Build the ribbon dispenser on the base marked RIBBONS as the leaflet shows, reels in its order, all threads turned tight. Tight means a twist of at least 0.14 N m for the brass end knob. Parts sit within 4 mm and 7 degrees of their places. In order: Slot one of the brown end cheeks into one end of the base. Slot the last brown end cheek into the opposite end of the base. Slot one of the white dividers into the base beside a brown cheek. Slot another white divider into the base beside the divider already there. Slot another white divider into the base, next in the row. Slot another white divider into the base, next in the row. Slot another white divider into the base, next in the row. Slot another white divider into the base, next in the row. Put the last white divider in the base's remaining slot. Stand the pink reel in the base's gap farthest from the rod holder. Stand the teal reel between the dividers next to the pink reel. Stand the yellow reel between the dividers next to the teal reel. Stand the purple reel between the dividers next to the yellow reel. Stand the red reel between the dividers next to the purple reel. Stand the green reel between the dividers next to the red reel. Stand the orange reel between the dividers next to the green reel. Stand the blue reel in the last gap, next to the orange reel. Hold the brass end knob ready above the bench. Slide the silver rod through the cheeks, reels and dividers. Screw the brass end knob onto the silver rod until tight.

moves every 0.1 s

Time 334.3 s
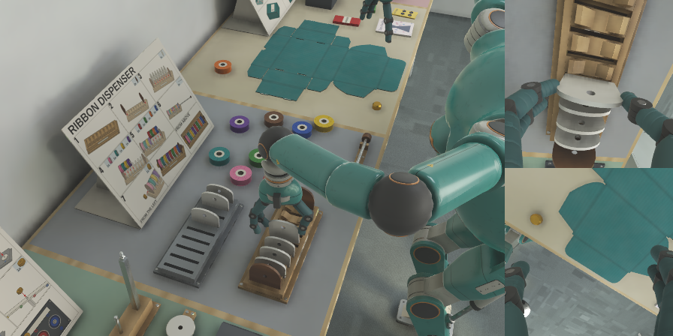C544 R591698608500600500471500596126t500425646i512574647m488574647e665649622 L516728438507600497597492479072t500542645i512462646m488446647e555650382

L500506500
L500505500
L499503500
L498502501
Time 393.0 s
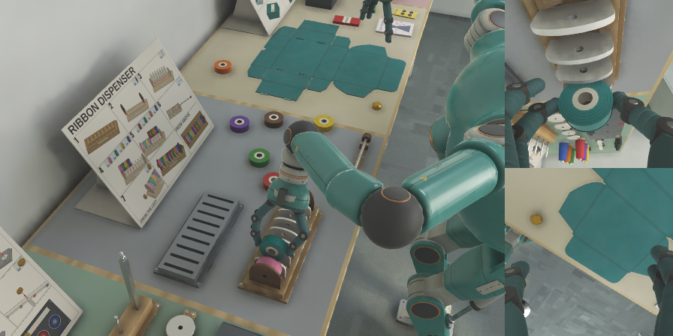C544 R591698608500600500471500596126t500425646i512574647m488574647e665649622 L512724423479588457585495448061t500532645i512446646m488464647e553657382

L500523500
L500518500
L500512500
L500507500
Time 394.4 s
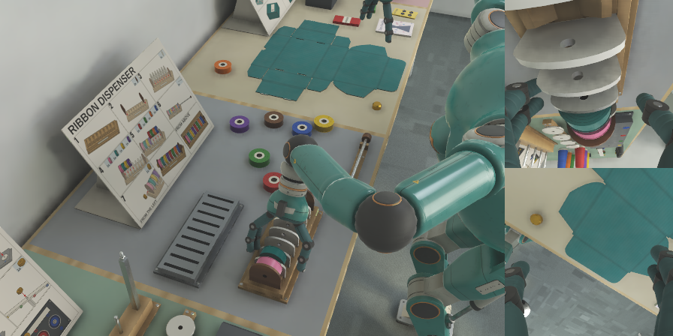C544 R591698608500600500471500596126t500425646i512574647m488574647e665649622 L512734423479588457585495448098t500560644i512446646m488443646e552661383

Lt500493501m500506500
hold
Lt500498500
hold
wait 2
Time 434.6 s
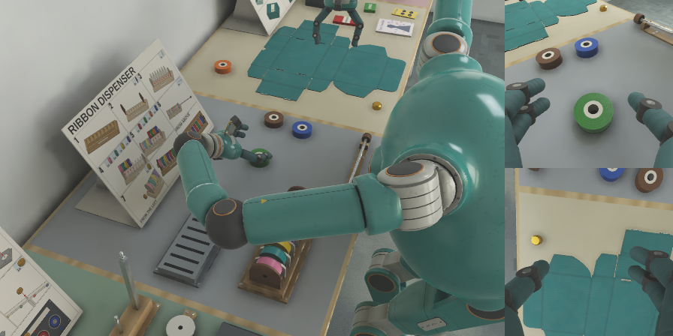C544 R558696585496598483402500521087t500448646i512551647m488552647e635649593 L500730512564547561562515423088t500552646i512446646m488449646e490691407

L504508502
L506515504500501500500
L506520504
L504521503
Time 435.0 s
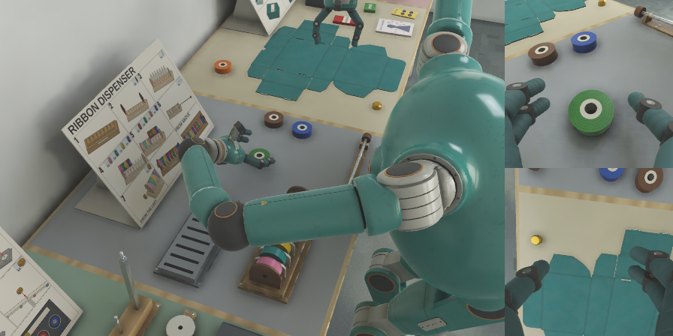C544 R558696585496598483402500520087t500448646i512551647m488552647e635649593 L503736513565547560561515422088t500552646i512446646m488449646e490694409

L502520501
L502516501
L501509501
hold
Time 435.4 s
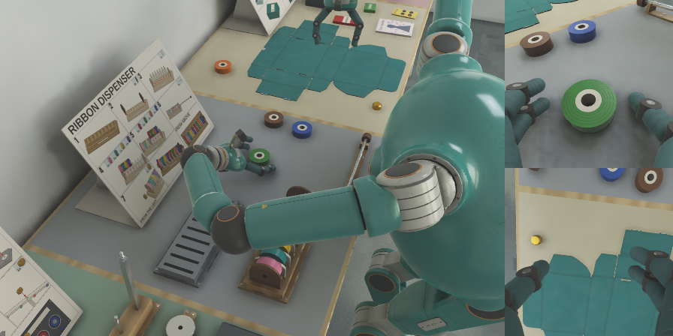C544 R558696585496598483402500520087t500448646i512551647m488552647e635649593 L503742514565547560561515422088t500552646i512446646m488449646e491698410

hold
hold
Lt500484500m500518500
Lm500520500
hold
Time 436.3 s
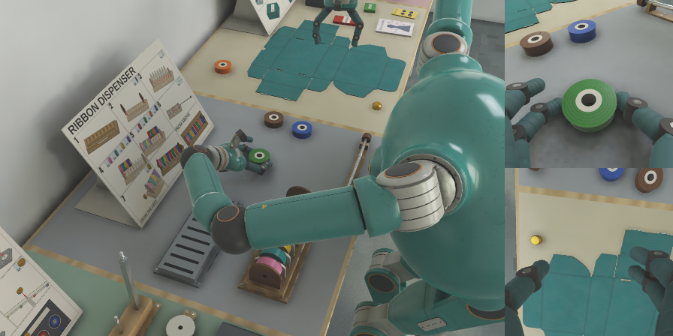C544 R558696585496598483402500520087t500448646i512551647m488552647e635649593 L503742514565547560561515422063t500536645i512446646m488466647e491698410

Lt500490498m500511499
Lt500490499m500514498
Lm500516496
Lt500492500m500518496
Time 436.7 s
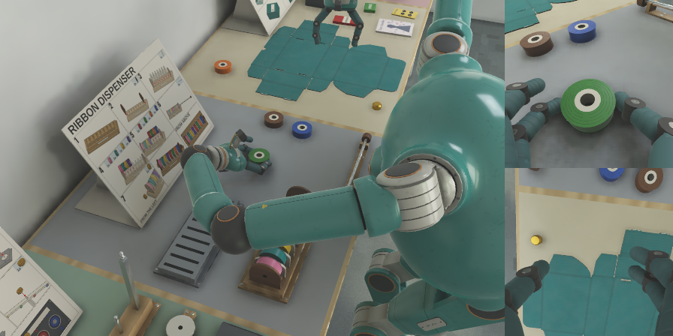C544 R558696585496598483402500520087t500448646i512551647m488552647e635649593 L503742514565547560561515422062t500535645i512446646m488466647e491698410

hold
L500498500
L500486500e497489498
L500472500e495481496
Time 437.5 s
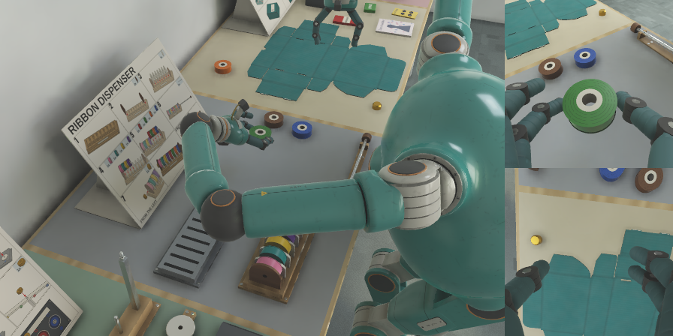C544 R558696585496598483402500520087t500448646i512551647m488552647e635649593 L504717510559556559563514423062t500536646i512446646m488468647e488682405

L513470463480493518500
L516487456475491522500e508432475
L517494453473490523500e513434484
L517497452471490522500e514444495
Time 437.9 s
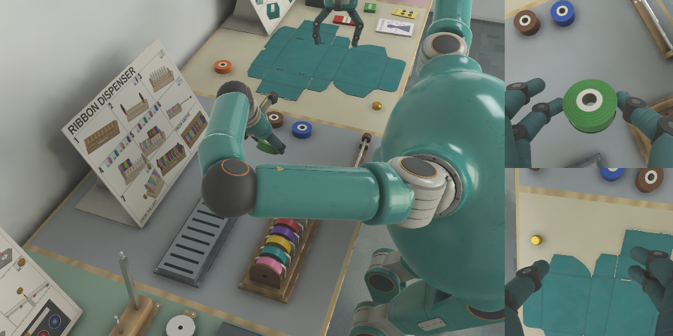C544 R558696585496598483402500520087t500448646i512551647m488552647e635649593 L510711490528588538569509428062t500536646i512446646m488468647e491654394

L517497453471490521500e514451507
L517501453469490520500e512459518
L516498454468490519500e511463528
L516500454468489518500e511469537
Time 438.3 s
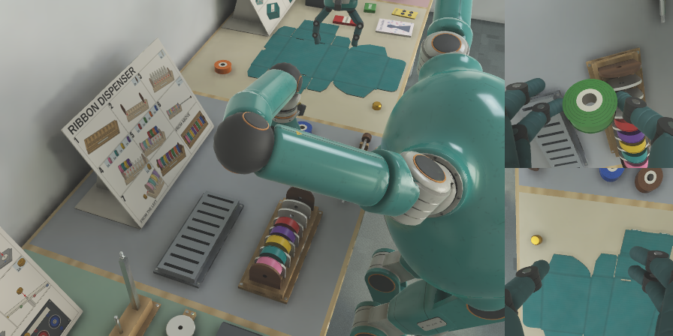C544 R558696585496598483402500520087t500448646i512551647m488552647e635649593 L517712469497600497579500438062t500536646i512446646m488468647e497635400

L516506455468490517500
L515511458470491515500
L510516470478493510500
L506520484487496505500
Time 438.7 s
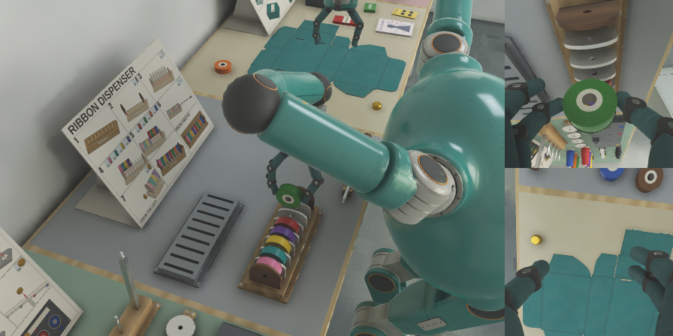C544 R558696585496598483402500520087t500448646i512551647m488552647e635649593 L521717453482590461586496449062t500536646i512446646m488468647e500629416

L503515493494499502500
hold
hold
hold
hold
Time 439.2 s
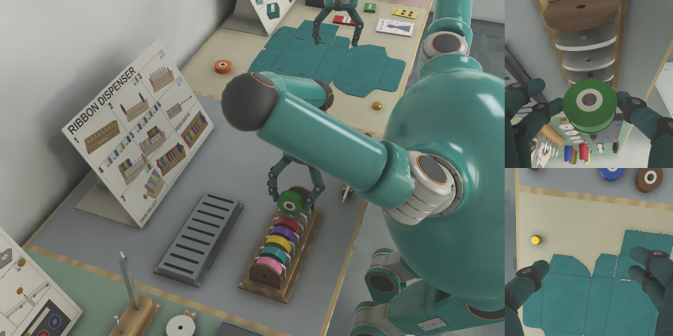C544 R558696585496598483402500520087t500448646i512551647m488552647e635649593 L522719452481589458586495449062t500536646i512446646m488468647e499631421

L501501501499499500500
L502503501
L501505501499500500500
L500508501
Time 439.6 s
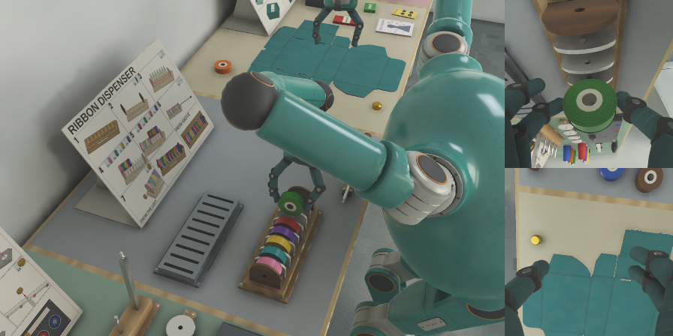C544 R558696585496598483402500520087t500448646i512551647m488552647e635649593 L522721452481588457586494450062t500536646i512446646m488468647e499632422

L500512500
L500515500
L500519500e498509510
L500522500
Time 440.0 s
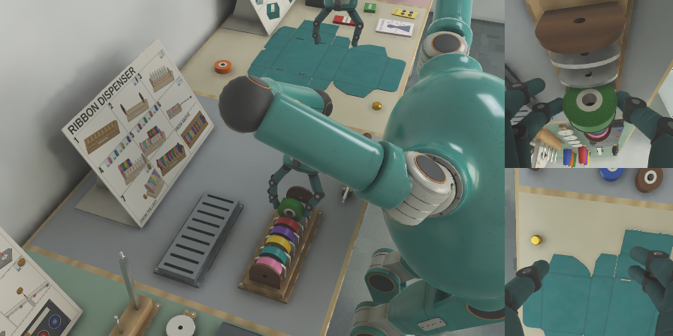C544 R558696585496598483402500520087t500448646i512551647m488552647e635649593 L522727452481588457586494450062t500536646i512446646m488468647e498636426

L501518500
L501512500
L500507500
L500505500
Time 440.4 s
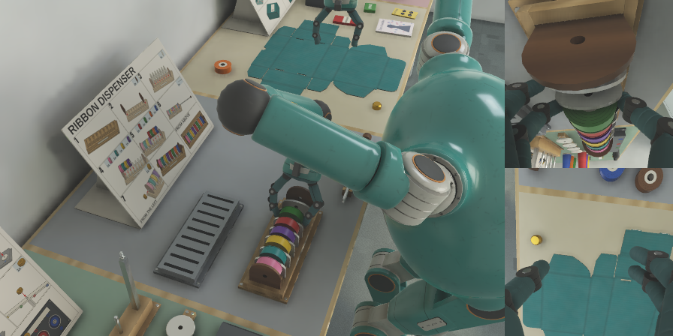C544 R558696585496598483402500520087t500448646i512551647m488552647e635649593 L522733452481588457586494450062t500536646i512446646m488468647e496640428

hold
hold
hold
Lt500520499m500480500
Lt500530497m500477500
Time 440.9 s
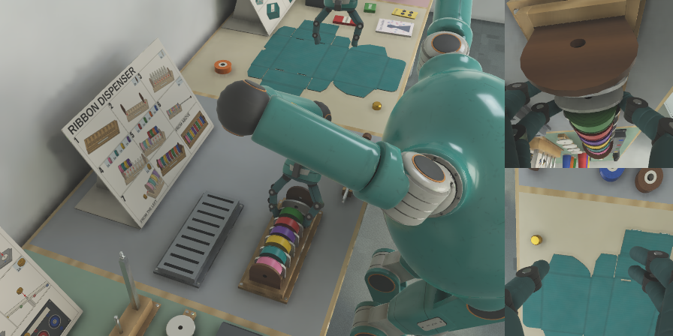C544 R558696585496598483402500520087t500448646i512551647m488552647e635649593 L522734452481588457586494450073t500544646i512446646m488462648e496640428

hold
Lt500512498m500486498
Lt500495501m500498499
Lt500490502m500502500
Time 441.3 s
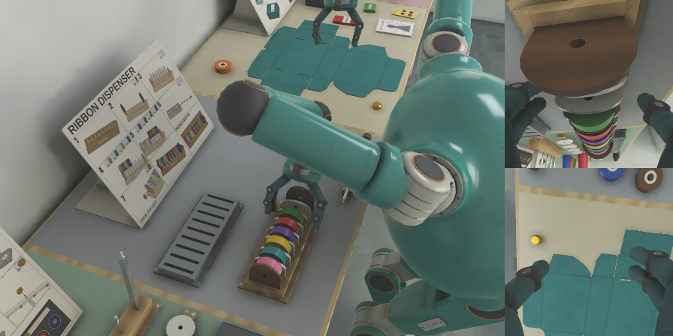C544 R558696585496598483402500520087t500448646i512551647m488552647e635649593 L522734452481588457586494450097t500560645i512446646m488445647e496640428

Lt500491501m500504500
Lm500503500
Lt500497500m500502500
hold
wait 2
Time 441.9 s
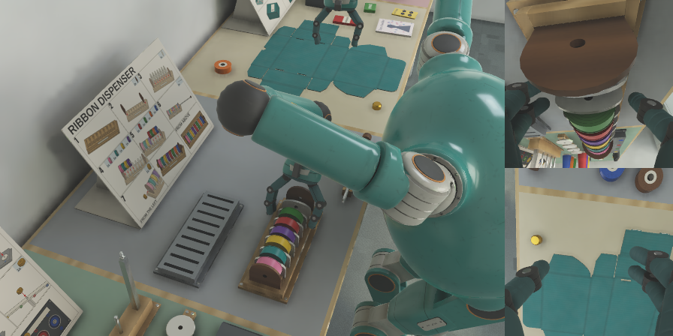C544 R558696585496598483402500520087t500448646i512551647m488552647e635649593 L522734452481588457586494450088t500552645i512446646m488449647e496640428

R489504506497505501500 L500488500
R477509513493511503500 L499474499500499500500
R466514520490516505500 L496461496501493500500
R459517523488519508500 L492456491502487499500
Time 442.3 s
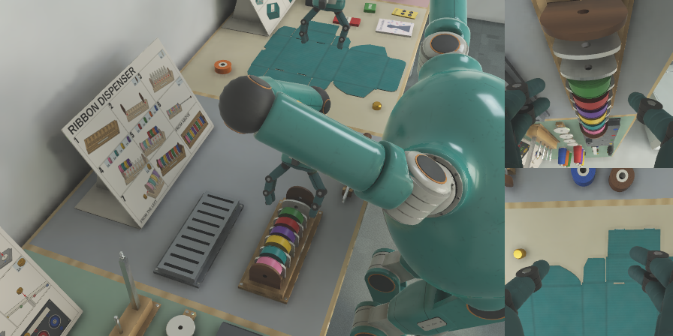C544 R549700590490596475406499534087t500448646i512551647m488552647e630649594 L522724451483588457588495454088t500552645i512446646m488449647e498634422

R456519525488521509500 L487465483504478499500
R455519526488522510500 L483478477505469499500e504492443
R455520526489522512500 L481486474506466499500e506499442
R455519526491522513500 L481489474506466500500e509502443
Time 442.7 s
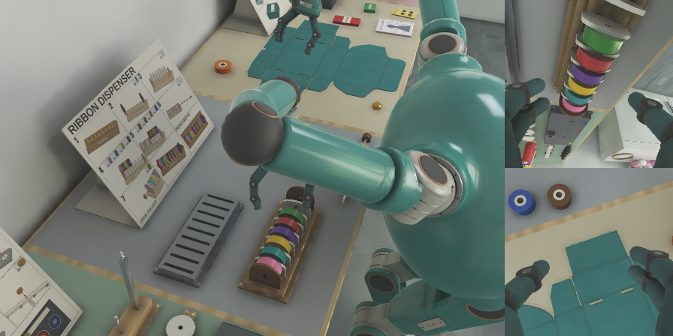C544 R527709602464586465425495565087t500448646i512551647m488552647e620653597 L514712441504592462600495498088t500552645i512446646m488449647e500629398

R455519525492522513500 L482491474506465502500
R455520525492522514500 L481492474506465503500
R455520525493522514500e480511503 L481492474506466503500
R455519525495522515500e481511502 L482491474505466504500
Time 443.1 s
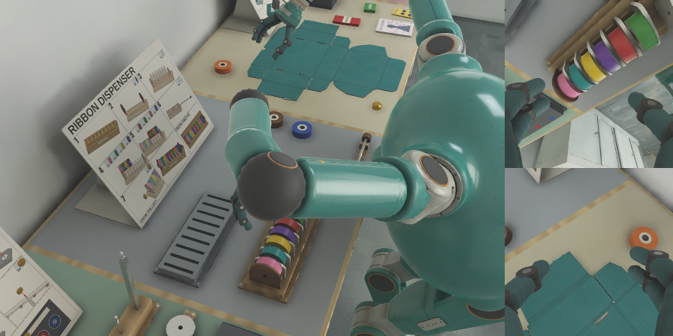C544 R507717613438573472450491586087t500448646i512552647m488552647e612658599 L507708430517596477587496548088t500552645i512446646m488449647e507633375

R454518524497522516500e483516502 L483491474504466505500
R455521524498522515500e483526503 L483491474504466505500
R456520524498522515500 L482491474504467505500
R458519523499521515500e481536500 L482492473502466506500
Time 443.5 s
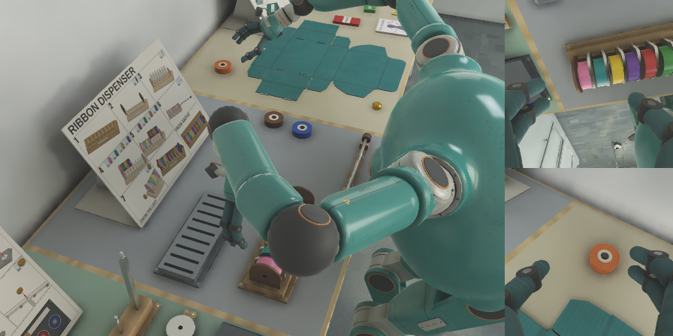C544 R487726623418557493482487597087t500448646i512552647m488552647e603668599 L499704419518598493553497585088t500552645i512446646m488449647e517640357

R465513519501518513500e483533499 L483491474501466507500
R476512513501513509500e486525498 L483491475501466507500
R487506506501507505500 L483491475500466507500
L483491475500466507500
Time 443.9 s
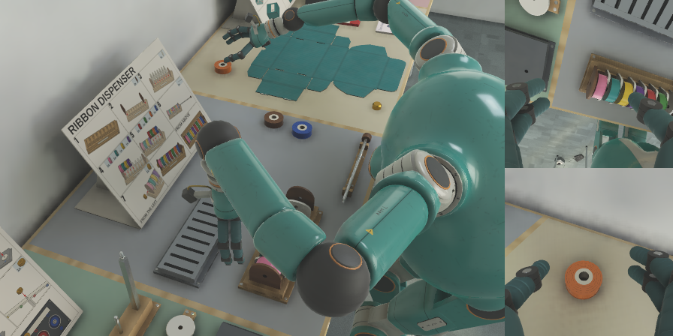C544 R478729628412547506499485599087t500448646i512552647m488552647e597678599 L492700408509600501504499600088t500552645i512446646m488449647e526646346

L484491475499467507500
L485492477498469506500
L487494482498475504500
L491496487498482503500
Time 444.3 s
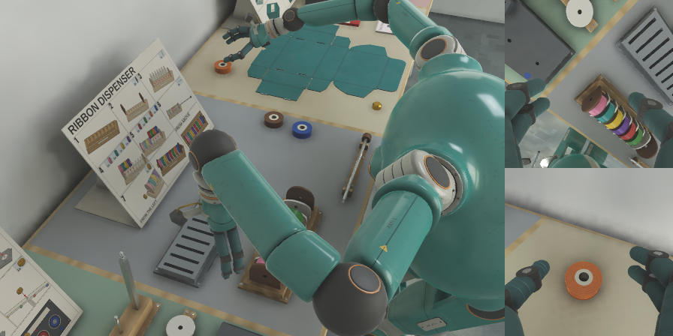C544 R478729628412547506499485599087t500448646i512552647m488552647e597678599 L485697399501600501463499593088t500552645i512446646m488449647e531651342

L495498493498490502500
L499499498
hold
hold
R495509500
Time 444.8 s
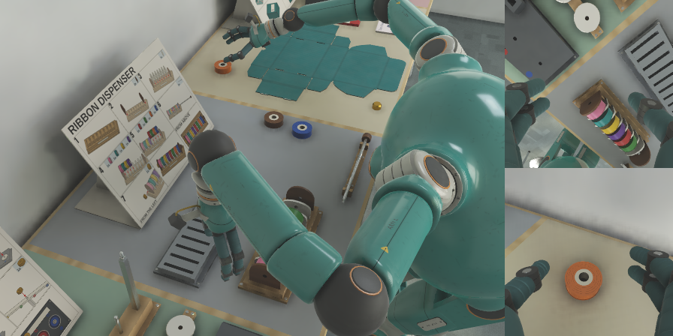C544 R478729628412547506499485599087t500448646i512552647m488552647e597678599 L485697398500600500457500590088t500552645i512446646m488449647e531651341

R490519499500500501500
R490525498e490528495
R493525500e492528494
R496523500e494524494
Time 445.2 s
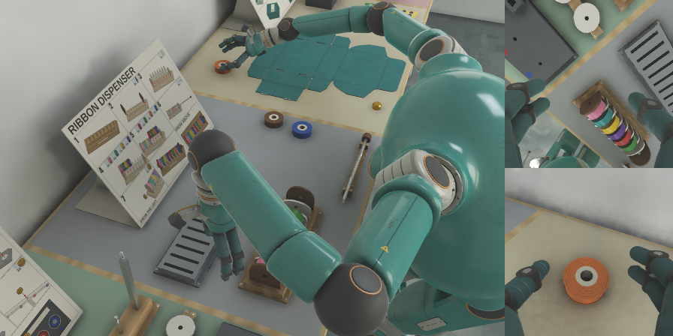C544 R475738628412547506499485599087t500448646i512552647m488552647e593688597 L485697398500600500458500591088t500552645i512446646m488449647e531651341

R498519500
R499511500
hold
hold
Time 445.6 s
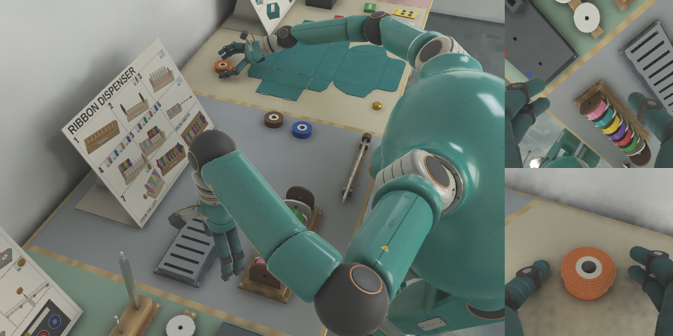C544 R474744627412546506499485599087t500448646i512552647m488552647e591693595 L485697398500600500458500591088t500552645i512446646m488449647e531651341

hold
Rt500517500m500481500
Rm500480500
hold
hold
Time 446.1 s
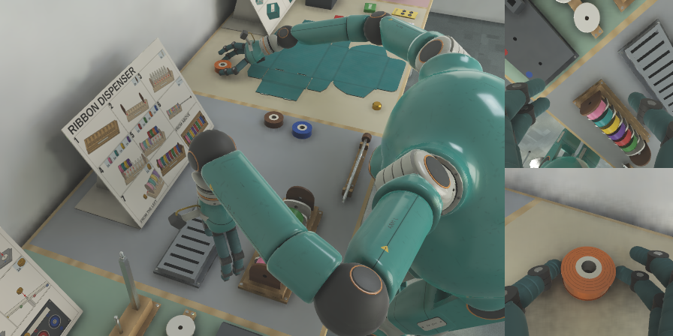C544 R474744627412546506499485599063t500463646i512552647m488535647e592693595 L485697398500600500458500591088t500552645i512446646m488449647e531651341

Rm500496499
Rt500505499m500493499
Rt500507498m500491498
Rt500509497m500489498
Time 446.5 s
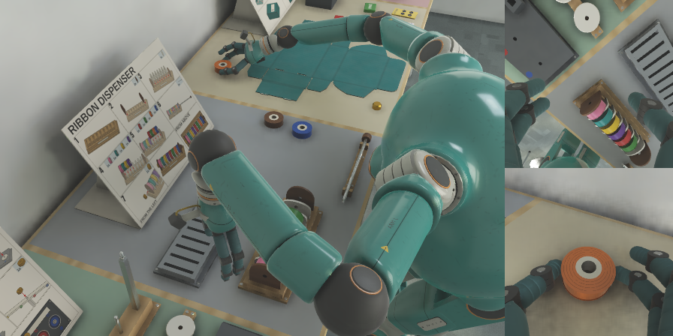C544 R474744627412546506499485599061t500464645i512552647m488533647e592693595 L485697398500600500458500591088t500552645i512446646m488449647e531651341

Rt500509497m500487497
Rt500509498m500486497
Rt500509499m500484496
hold
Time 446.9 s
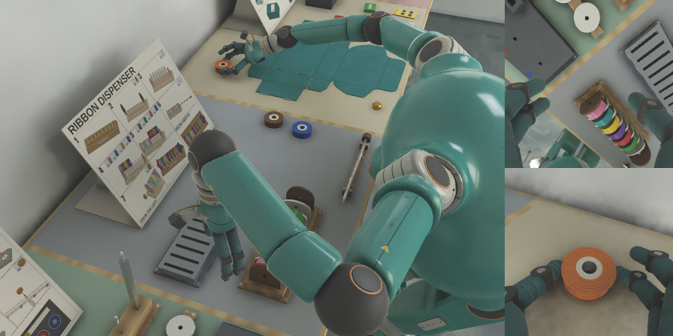C544 R474744628412546506499485599061t500464644i512552647m488533647e592693595 L485697398500600500458500591088t500552645i512446646m488449647e531651341

R500498500
R500487500
R500474500
R500460499
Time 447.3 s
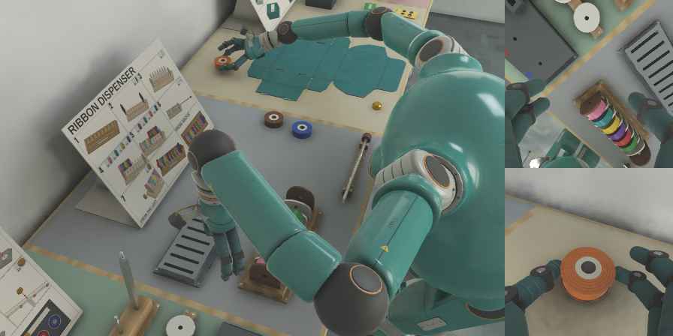C544 R474740628412546506499484599061t500464645i512552647m488532646e592689597 L485697398500600500458500591088t500552645i512446646m488449647e531651341

R500451498
R501447493499498498500
R504451485499496495500
R508464470500494492500
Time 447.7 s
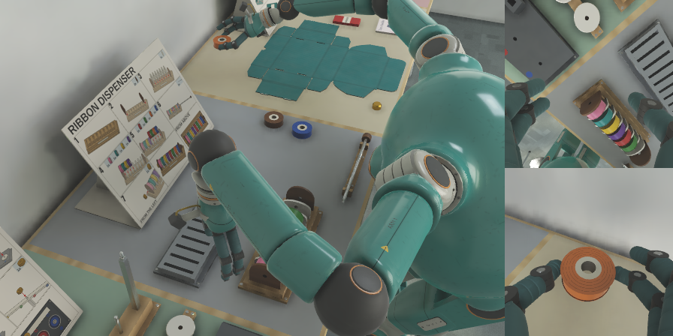C544 R475717624413549504496485599061t500464645i512552647m488532646e596672599 L485697398500600500458500591088t500552645i512446646m488449647e531651341

R512480457500491489500e510465500
R514492450500489486500
R514496448500489485500
R514500447501489485500
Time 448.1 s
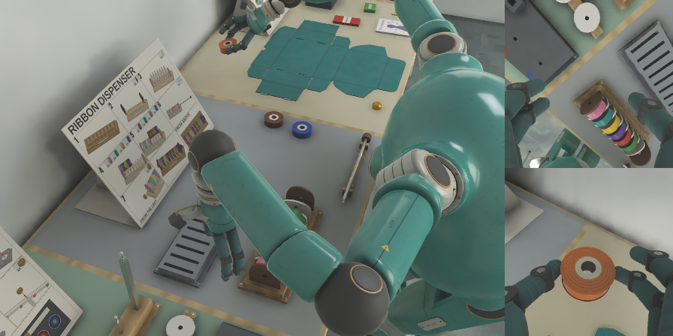C544 R480711607422562494482486597061t500464645i512552647m488532646e599660598 L485697398500600500458500591088t500552645i512446646m488449647e532650341

R514499447502488486500
R514499447502488486500
R513499447502489486500
R513499447503489486500e487490495
